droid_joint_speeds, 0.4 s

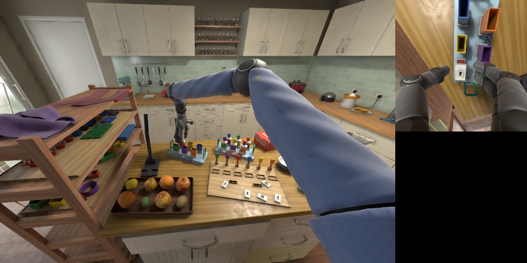R joints 110 3 -124 63 -69 31 -3, 956 22 120, 1 -1 -100, -89 46 -1, 52, tips 0 -37 176, 15 35 178, -15 40 178. Torso joints 699. Base. Head -5 30. Camera 150 -10 640, 86 -8 -50, -9 -100 0

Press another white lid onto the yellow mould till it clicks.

[0.22, 0.43, 0.01, 0.87, 0.17, -0.20, -0.33, 0.67, 0.000, 0.000, 0.000, 0.000, 0.000, 0.000, 0.000, 0.000, 0.000, 0.003, 0.000, 0.000, 0.000, 0.00, 0.00]
